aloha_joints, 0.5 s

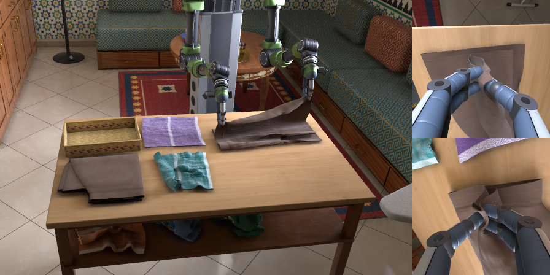R joints -1 -9 120 -24 -48 -153, 546 -258 85, 42 -10 -90, -85 31 -43, 0, tips 0 -5 147, 12 11 147, -12 11 147. L joints -1 1 124 16 -72 163, 549 180 147, 26 -6 -96, 91 -33 26, 0, tips 0 7 147, 12 -6 148, -12 -7 147. Torso joints 581. Base. Camera 2071 -1035 1036, -78 36 -52, 39 92 5
[-0.009, 0.020, 2.173, 0.271, -1.262, 2.837, 0.00, 0.000, 0.007, 0.147, 0.012, -0.006, 0.148, -0.012, -0.007, 0.147, -0.024, -0.164, 2.088, -0.411, -0.843, -2.663, 0.00, 0.000, -0.005, 0.147, 0.012, 0.011, 0.147, -0.012, 0.011, 0.147, 0.581, 0.000, 0.000, 0.000]

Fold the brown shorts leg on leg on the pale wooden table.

[-0.041, 0.310, 1.963, 0.273, -1.377, 2.828, 0.00, 0.000, -0.003, 0.142, 0.012, 0.002, 0.144, -0.012, 0.000, 0.144, 0.005, 0.061, 1.985, -0.357, -1.072, -2.707, 0.00, 0.000, 0.004, 0.142, 0.012, 0.004, 0.145, -0.012, 0.003, 0.145, 0.581, 0.000, 0.000, 0.001]
